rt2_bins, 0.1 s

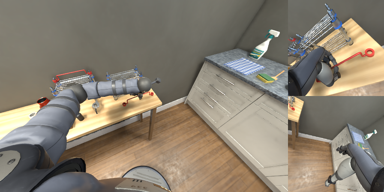R 330 -450 321, 0 0 -100, 99 14 0, 96, tips 15 -12 123, 21 106 124, 4 106 125, -13 107 122, -28 104 102. L 554 165 75, 0 0 -100, -70 -71 0, 0, tips 18 -36 106, 19 -53 108, 7 -45 64, -10 -42 58, -22 -41 52. Camera 127 19 576, 66 16 -74, 24 -97 0

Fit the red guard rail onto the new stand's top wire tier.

0 128 128 128 128 128 128 0 128 128 128 128 128 128 128 128 128 128 128 128 128 128 128 133 131 138 128 128 127 254 128 128 128 128 128 128 128 128 128 128 128 128 128 128 128
